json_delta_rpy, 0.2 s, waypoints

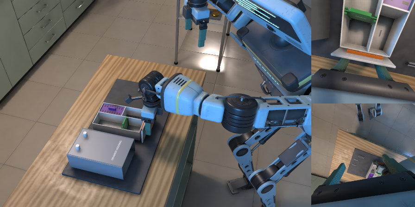R 406 -148 335, 0 0 -100, 0 100 0, 110. L 612 -33 46, 3 -2 -100, -54 -84 0, 69. Base. Camera 849 778 981, -22 -68 -70, -95 31 -1

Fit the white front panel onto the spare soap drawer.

{"right": {"position": {"x": 0.1, "y": 0.1, "z": 0.2}}, "left": {"position": {"x": -0.9, "y": 0.3, "z": -1.0}, "rotation": {"roll": 0.1, "pitch": 0.4, "yaw": 0.0}, "grip": 0.82}, "base": {"forward": -0.1, "left": 0.0, "turn_left": 0.0}}
